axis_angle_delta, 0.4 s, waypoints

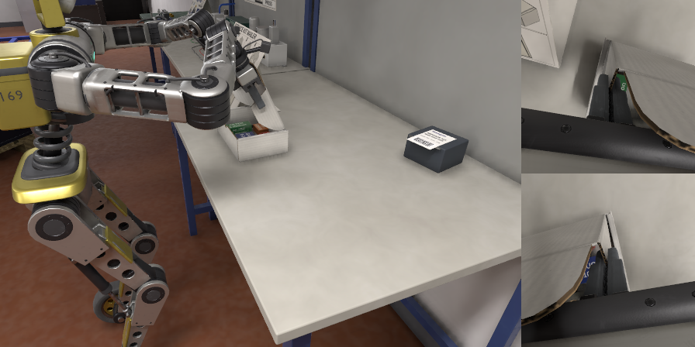R 509 -113 167, 47 0 -89, -3 -100 -2, 2. L 509 98 166, 47 1 -88, 5 -100 2, 2. Base. Camera 168 -1020 528, 30 80 -52, 93 -36 -1

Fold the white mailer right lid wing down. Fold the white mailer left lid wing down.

right position: -2.3 0.0 -2.8; rotation: 0.00 -1.00 -0.03 16.8; gripper: 0.0
left position: -2.3 -0.1 -2.8; rotation: 0.00 -1.00 0.03 16.5; gripper: 0.0
base: 0.0 0.0 0.0
